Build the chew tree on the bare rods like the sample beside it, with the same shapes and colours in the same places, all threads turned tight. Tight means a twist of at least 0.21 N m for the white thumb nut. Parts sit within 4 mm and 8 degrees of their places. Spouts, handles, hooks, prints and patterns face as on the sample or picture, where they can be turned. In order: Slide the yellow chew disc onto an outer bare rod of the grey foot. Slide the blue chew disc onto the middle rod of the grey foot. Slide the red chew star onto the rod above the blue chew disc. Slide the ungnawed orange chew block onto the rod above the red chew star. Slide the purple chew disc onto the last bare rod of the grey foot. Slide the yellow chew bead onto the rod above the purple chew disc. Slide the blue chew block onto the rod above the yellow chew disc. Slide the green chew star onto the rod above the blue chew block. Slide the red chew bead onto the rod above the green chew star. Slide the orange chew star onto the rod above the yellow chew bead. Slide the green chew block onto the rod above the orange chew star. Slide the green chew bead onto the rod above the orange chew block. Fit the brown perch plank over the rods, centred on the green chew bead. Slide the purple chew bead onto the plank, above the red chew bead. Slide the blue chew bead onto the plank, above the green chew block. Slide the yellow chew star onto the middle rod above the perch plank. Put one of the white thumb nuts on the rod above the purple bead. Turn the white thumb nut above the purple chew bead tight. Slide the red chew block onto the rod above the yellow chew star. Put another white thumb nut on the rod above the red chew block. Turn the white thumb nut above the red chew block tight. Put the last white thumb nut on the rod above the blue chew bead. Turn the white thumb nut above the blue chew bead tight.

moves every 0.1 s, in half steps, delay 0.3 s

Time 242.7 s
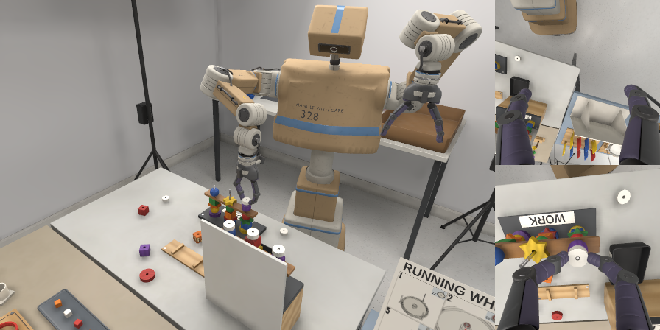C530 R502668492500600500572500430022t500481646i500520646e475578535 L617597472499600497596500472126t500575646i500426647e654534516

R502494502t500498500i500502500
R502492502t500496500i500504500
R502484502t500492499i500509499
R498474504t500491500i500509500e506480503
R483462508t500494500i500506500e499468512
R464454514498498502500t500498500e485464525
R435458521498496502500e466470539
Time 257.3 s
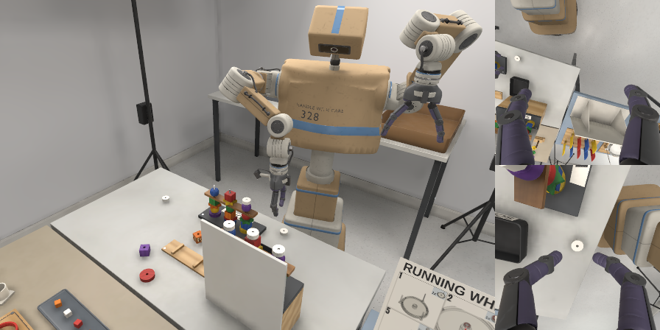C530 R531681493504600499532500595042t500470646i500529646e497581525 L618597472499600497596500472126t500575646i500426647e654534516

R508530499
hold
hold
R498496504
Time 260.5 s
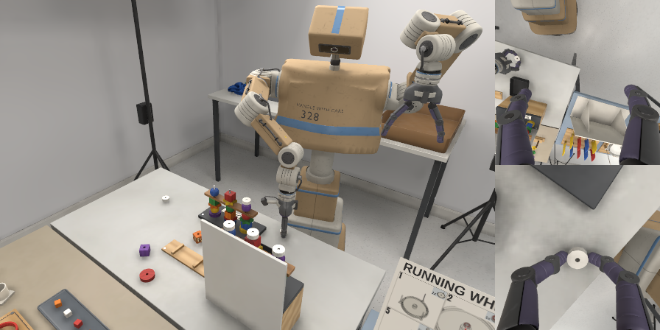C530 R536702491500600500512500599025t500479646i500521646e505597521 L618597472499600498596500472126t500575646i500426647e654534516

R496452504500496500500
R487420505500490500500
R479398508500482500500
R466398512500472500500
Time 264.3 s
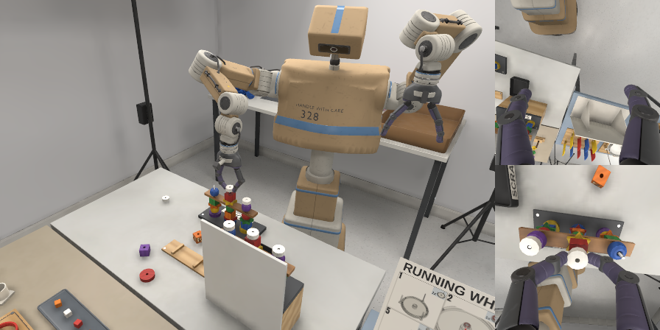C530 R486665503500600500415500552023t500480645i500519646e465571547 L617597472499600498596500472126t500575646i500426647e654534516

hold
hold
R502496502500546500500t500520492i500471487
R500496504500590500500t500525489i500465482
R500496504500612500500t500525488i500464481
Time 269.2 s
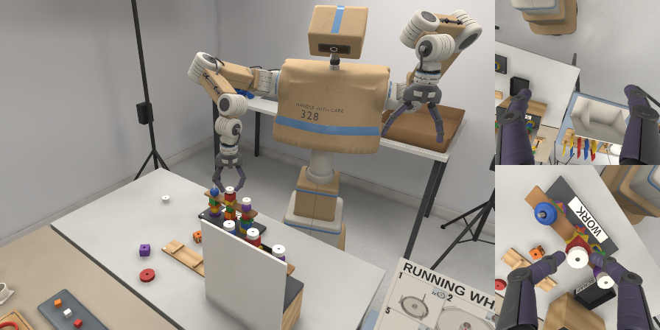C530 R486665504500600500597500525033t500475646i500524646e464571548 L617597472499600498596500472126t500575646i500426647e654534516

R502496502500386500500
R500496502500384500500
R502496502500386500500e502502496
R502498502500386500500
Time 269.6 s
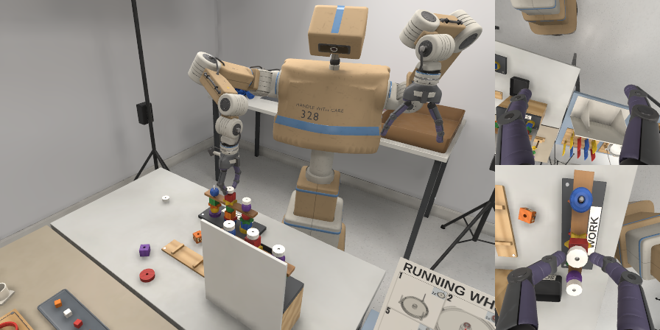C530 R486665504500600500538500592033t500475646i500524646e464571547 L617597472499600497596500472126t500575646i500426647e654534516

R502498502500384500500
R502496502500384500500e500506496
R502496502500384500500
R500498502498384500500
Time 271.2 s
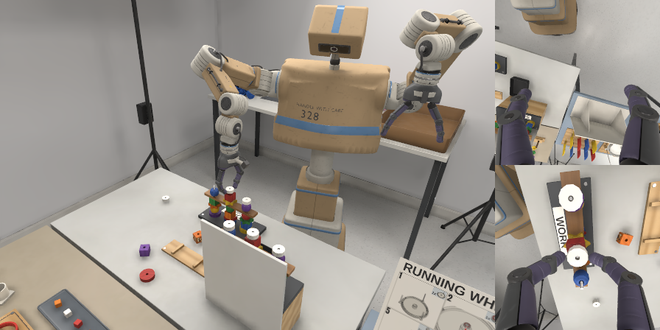C530 R486665504500600500429500429033t500475646i500524646e467566547 L618597472499600497596500472126t500575646i500426647e654534516

hold
R502498504
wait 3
R502498502500508500500t500504500i500496500
R502498502500522500500
R502496502500556500500t500504500i500496500e492518497
R502496502500588500500i500496499
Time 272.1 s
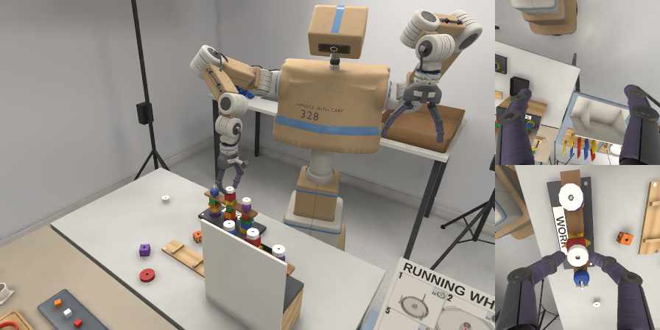C530 R486665504500600500429500430033t500475646i500524646e467566547 L617597472499600497596500472126t500575646i500426647e654534516

R502498502500606500500t500512496i500481493e484534498
R502498500500614500500t500522490i500469485
R502498502500614500500t500524488i500466482
R502496502500614502500t500523489i500468484
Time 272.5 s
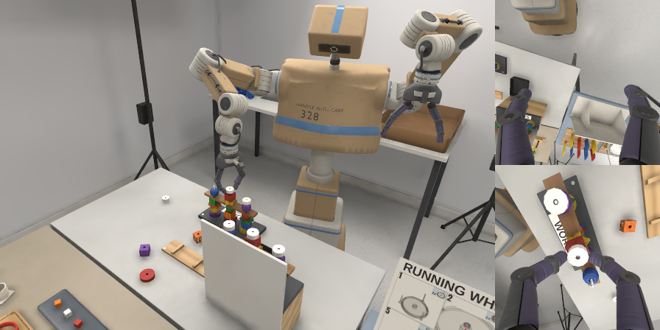C530 R486665504500600500409500459027t500478646i500521647e465568548 L617597472499600498596500472126t500575646i500426647e654534516

R500496502500612502500t500522490i500469485e500506496
R500496502500612500500t500521491i500470486
R500496502498614500500
R500496502498614500500t500520492i500471487
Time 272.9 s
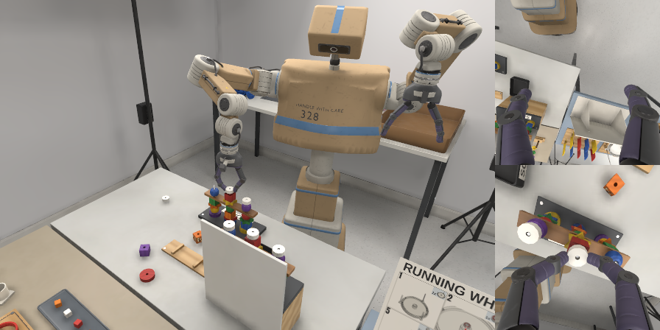C530 R487665504500600500411500545021t500481645i500519645e463574547 L617597472499600497596500472126t500575646i500426647e654534516

R500496502500612500500e502502496
R500496502500614500500t500520492i500473488
R500496502500614500500t500519492i500474488e505502494
R500496504500614500500t500518492i500475489e504498496
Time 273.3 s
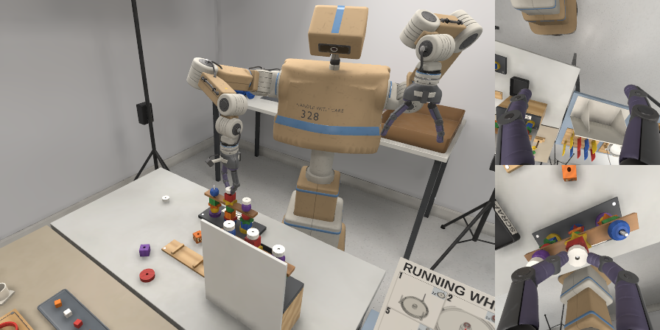C530 R487665504500600500470501595022t500480645i500518646e462576548 L618597472499600497596500472126t500575646i500426647e654534516

R500496504500614500500t500517493i500476490
R500496504500614500500i500477490e504496496
R500496504500614500500
R500496504500614500500e502502496
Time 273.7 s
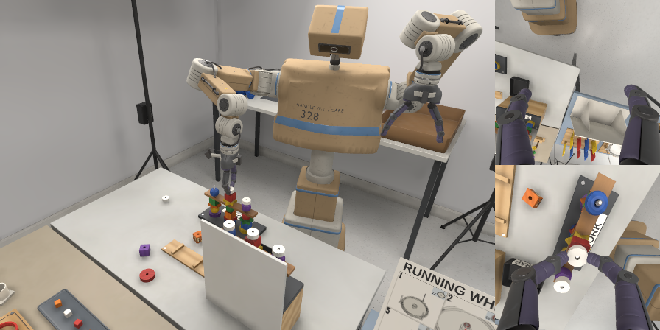C530 R487665503500600500547500588022t500480645i500518646e462576548 L618597472499600498596500472126t500575646i500426647e654534516

R500496504500614500500i500478491e504498496
R499496506500614500500t500516494e506494497
R501496506500614500500
R502496504500612500500e504498496
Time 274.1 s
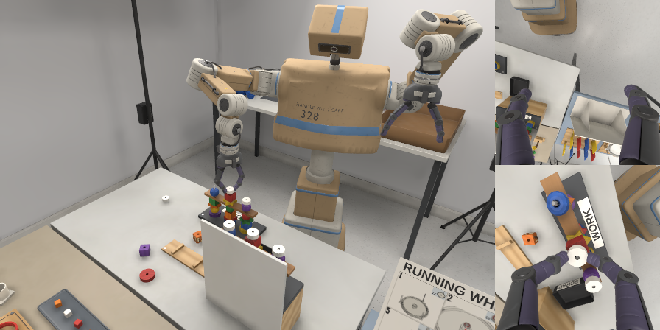C530 R487665503500600500596500528022t500480645i500519646e462575548 L618597472499600498596500472126t500575646i500426647e655534516

R502496504500614500500
R502496504500612500500t500515494i500479491e502502496
R504496504500612498500t500514495i500479492e502500496
R504496504500612498500i500480492e504496496
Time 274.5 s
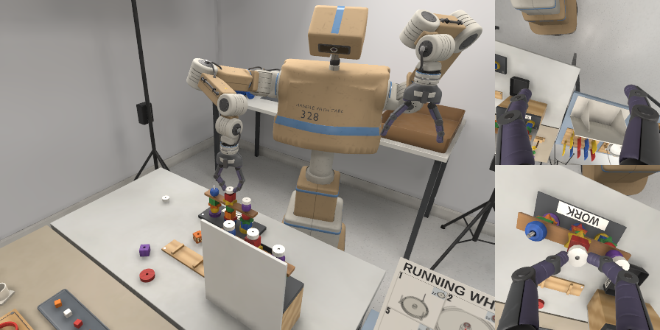C530 R486665503500600500591500459022t500481645i500519646e462575548 L617597472499600497596500472126t500575646i500426647e654534516

R504496504500612500500
R504496504500614500500t500513495
R504496502500614500500i500481493e498512496
R504496502500606500500t500512495e504496496
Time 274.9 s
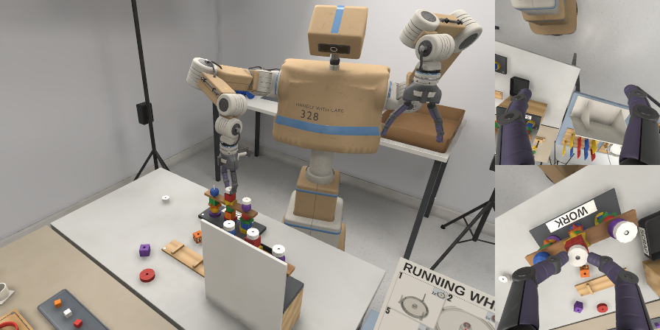C530 R486665503500600500535500406022t500481646i500519646e462575548 L617597472499600497596500472126t500575646i500426647e654534516

R504496502500568500500
Ri500482493
hold
R502496502500500500500
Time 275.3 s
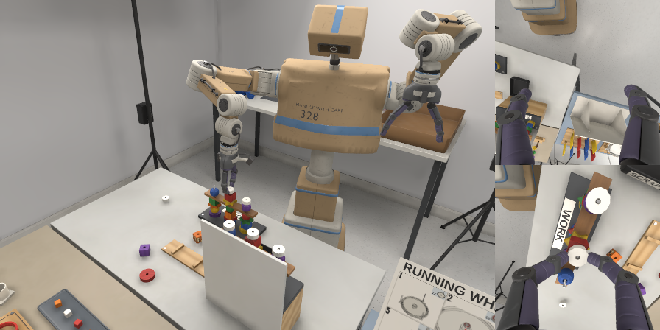C530 R486665504500600500452500412022t500481646i500519646e462576547 L617597472499600497596500472126t500575646i500426647e654534516

Rt500509497i500486495
R504496502500492500500t500503499i500495499
R504496502500478500500t500499500i500501500
R504496502500444500500t500497500i500503500e506490497
R502496502500410500500t500497500i500503500
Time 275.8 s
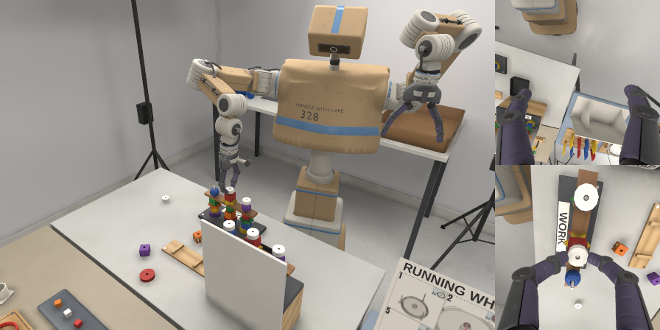C530 R486665504500600500448500414023t500480646i500520646e462576547 L617597472499600497596500472126t500575646i500426647e654534516

R502496502500390500500
R502498502500388500500e511486495
R502498500500388500500t500499500
R500496502500386500500
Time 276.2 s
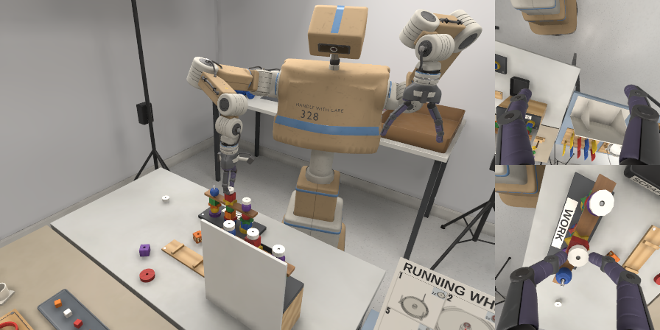C530 R487665504500600500482500402029t500477646i500523647e463574548 L617597472499600497596500472126t500575646i500426647e654534516

R502496502500388500500t500499500i500501500
R502496502500386500500t500499500
R502498502500388500500
R502498502500386500500e500504498
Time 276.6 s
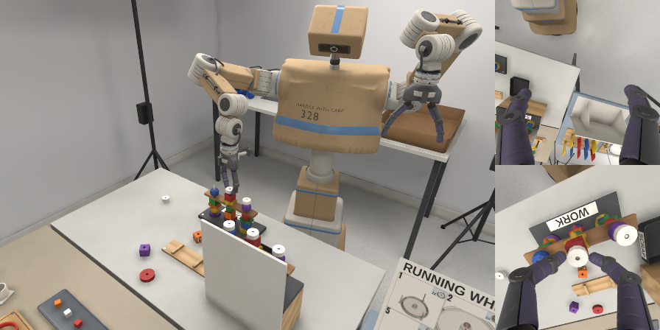C530 R486665504500600500566500425031t500476646i500524647e464571547 L617597472499600498596500472126t500575646i500426647e654534516

R502498502500386502500
R500498502500388502500
R502496502500388500500e498506498
R502496502500386500500
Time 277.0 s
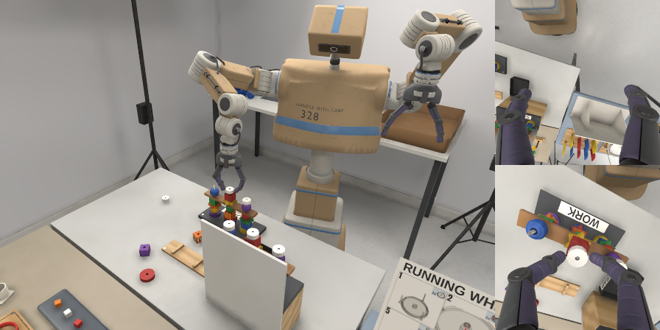C530 R487665504500600500600500495033t500475646i500524647e464571547 L618597472499600498596500472126t500575646i500426647e654534516

R502498502500388500500
R502498502500388500500e502502496
R502496502500388500500
R500498504500388500500
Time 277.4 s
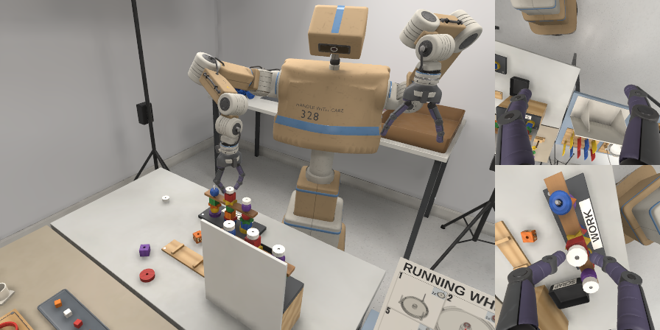C530 R487665504500600500580500560033t500475646i500524647e464571547 L617597472499600497596500472126t500575646i500426647e654534516

R502498502500386502500e500506496
R502496502500386500500
R502496502500386500500
R502496502500388500500e500504498
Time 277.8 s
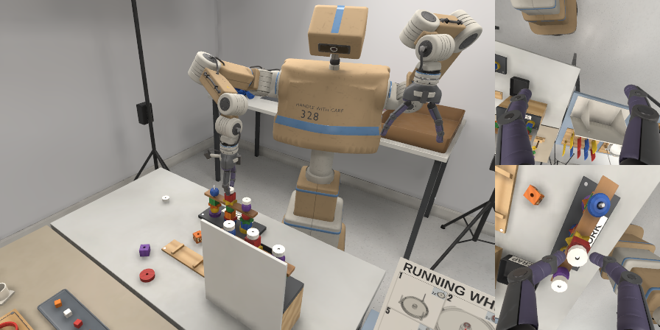C530 R486665504500600500503500600033t500475646i500524647e464571547 L617597472499600498596500472126t500575646i500426647e654534516

R502498502500386500500
R500498502500388500500
R502498502500384500500e502498498
R502498502500388500500
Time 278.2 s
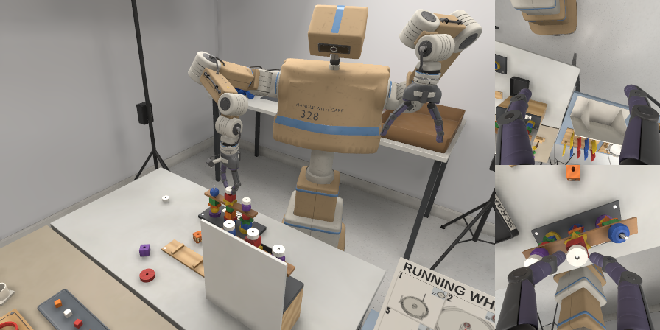C530 R487665504500600500437500578033t500475646i500524647e464571547 L617597472499600498596500472126t500575646i500426647e654534516

R502498502500388500500
R500496502500388500500
R502496502500402500500
R502496502500420500500
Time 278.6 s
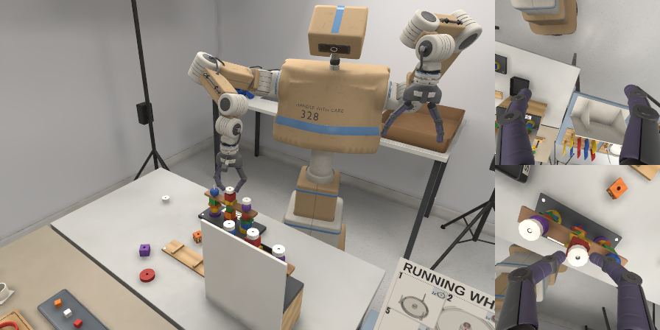C530 R487665504500600500401500511033t500475646i500524647e464571547 L617597472499600497596500472126t500575646i500426647e654534516

R504498502498430500500e523468496
R502498502500452500500e531458495
R500496502500478500500
hold
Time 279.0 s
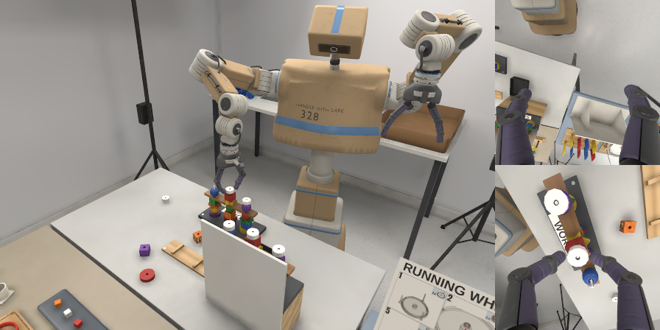C530 R487665504500600500417500444033t500475646i500524647e466568547 L617597472499600497596500472126t500575646i500426647e654534516

hold
R502496502500508500500t500502500i500497500
R502496502500522500500t500505500i500495500e494512497
R502498502500556500500i500495500e480534498
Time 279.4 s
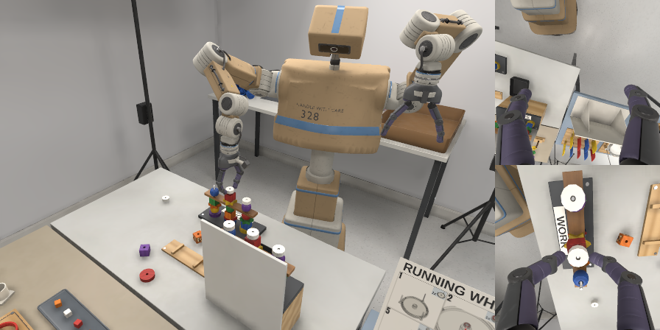C530 R487665504500600500431500428033t500475646i500524647e469563547 L618597472499600497596500472126t500575646i500426647e654534516

R500500502500590500500t500502500i500496499
R500498504500608500500t500511496i500481493e476544499
R502498502498614500500t500520491i500469485
R502498502500614500500t500521490i500469484
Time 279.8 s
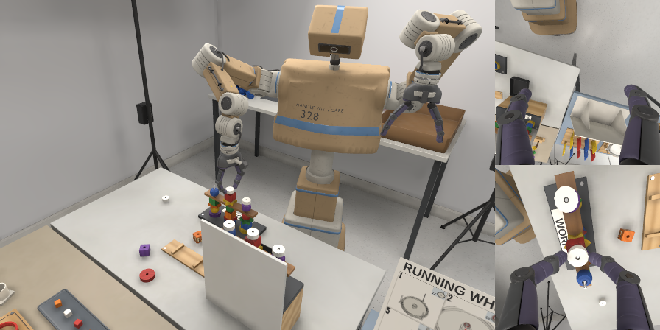C530 R487665504500600500414500448027t500479646i500522647e466568547 L618597472499600497596500472126t500575646i500426647e654534516

R502496502500614500500t500521491i500471486
R502496502500612502500t500520492i500472487e500506496
R502496502500612502500t500519492
R502496502500614500500i500473488
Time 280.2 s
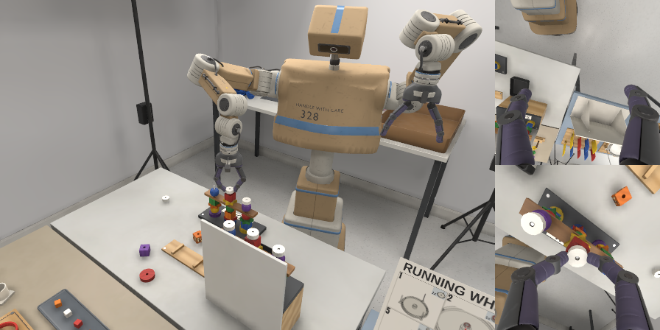C530 R486665504500600500403500525022t500481645i500519646e463573548 L617597472499600497596500472126t500575646i500426647e654534516

R502496502500614500500
R502496502500614500500t500518493e500508496
R502496502500612500500i500474489e504492498
R502496504500612500500
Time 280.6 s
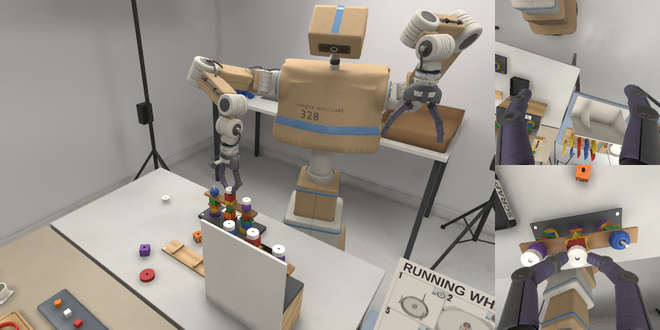C530 R487665504500600500450500587022t500481645i500519646e462576547 L618597472499600497596500472126t500575646i500426647e654534516

R502496502500614500500i500475489
R502496502500614500500e502502496
R500496502500616500500t500517493i500477490
R502496502500612500500t500516494i500477491e504498496
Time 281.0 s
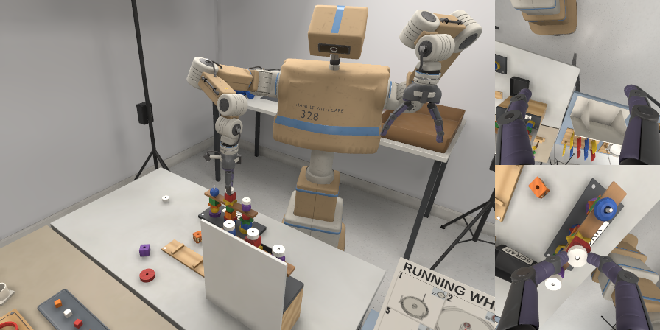C530 R487665504500600500526500597022t500480645i500518646e462576547 L618597472499600498596500472126t500575646i500426647e654534516

R502498502500614500500t500515494i500478491
R502498504500614500500e502498498
R502498504500612500500i500479492e504492498
R502496504500614500500
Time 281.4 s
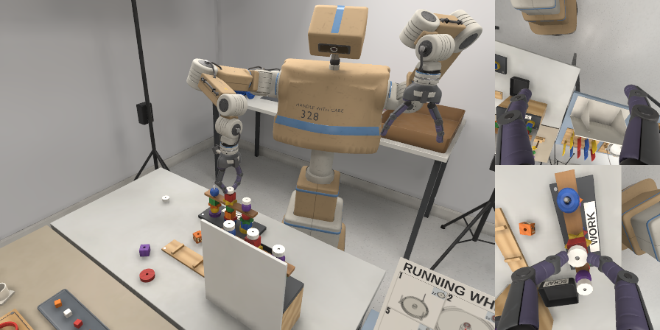C530 R487665503500600500588500548022t500480645i500519646e462576547 L617597472499600498596500472126t500575646i500426647e654534516

R502496504500612500500i500480492e500504498
R502498504500612500500t500514495e504498496
R502498504500610500500
R502496502500614500500
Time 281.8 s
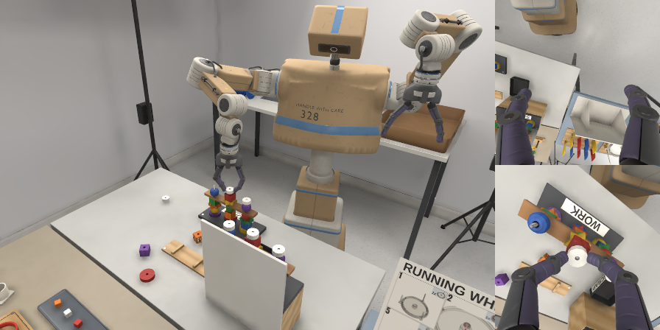C530 R487665503500600500595500470022t500480645i500519646e462576548 L617597472499600498596500472126t500575646i500426647e654534516

R502498502500614500500e502500496
R502498504500614500500
R502496504500614500500t500513495i500481493e502502496
R502498502500614500500
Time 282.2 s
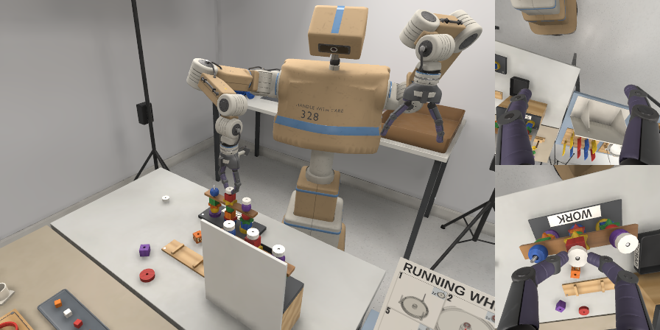C530 R487665503500600500555500417022t500480645i500519646e462576548 L617597472499600497596500472126t500575646i500426647e654534516

R502498502500608500500
R502498502500570500500i500481493
hold
hold
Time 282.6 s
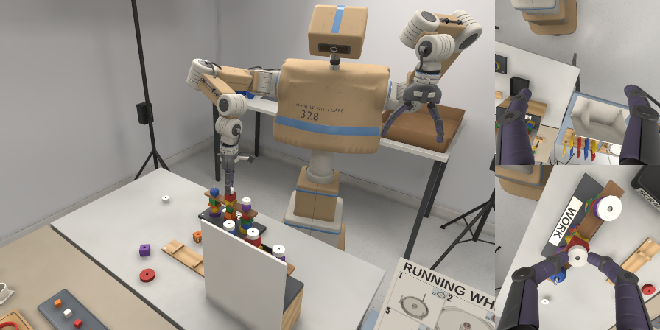C530 R486665504500600500479500402022t500481645i500519646e462576547 L617597472499600498596500472126t500575646i500426647e654534516

R502498502500500500500
hold
Rt500509497i500486495
R502498502500492500500t500503499i500495499
R502498502500478500500t500499500i500501500
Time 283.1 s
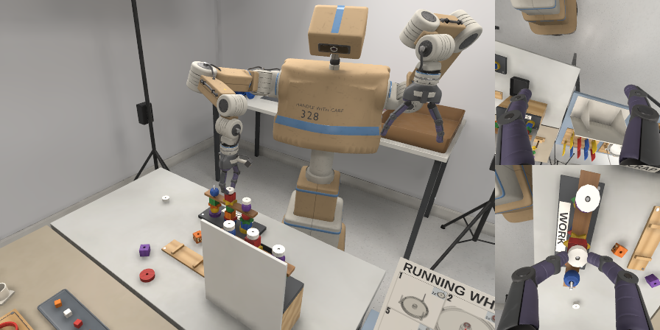C530 R486665504500600500450500413022t500481645i500519646e462578547 L617597472499600497596500472126t500575646i500426647e654534516

R502498502500444500500t500497500i500503500e506490497
R502498502500412500500t500497500i500503500
R502496502500392500500
R502496502500386500500i500501500
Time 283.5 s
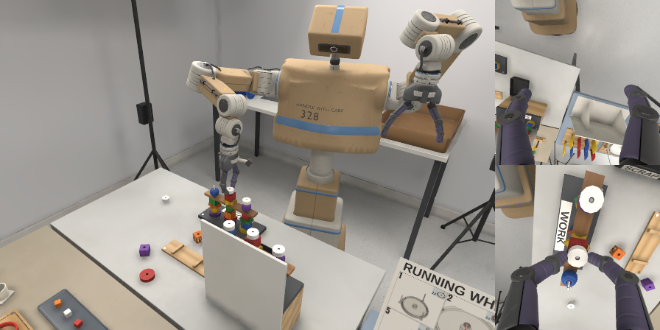C530 R487665504500600500460500408025t500479646i500521647e462578547 L617597472499600497596500472126t500575646i500426647e654534516

R502496504500386500500i500501500e508484499
R502496502500388500500t500499500
R502496502500388500500i500501500
R500498502500386500500e508486497
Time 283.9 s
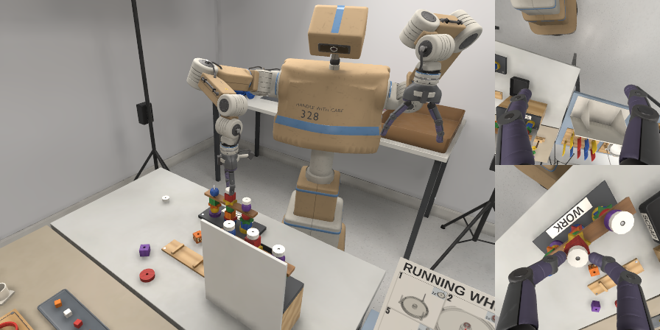C530 R487665504500600500542500409031t500476646i500523647e463575547 L617597472499600498596500472126t500575646i500426647e654534516

R502498502500386500500
R502496502500386500500
R502496502500388500500e502502496
R502498502500388500500
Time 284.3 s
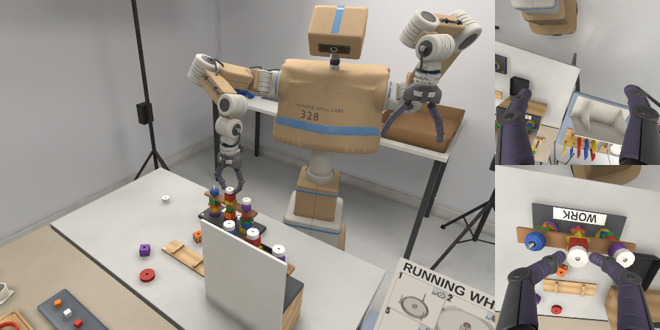C530 R486665504500600500594500466032t500476646i500524647e464571547 L617597472499600497596500472126t500575646i500426647e654534516

R500498502500386500500e500506496
R502498502500386502500
R502498502500390502500
R502496502500388500500e500502498
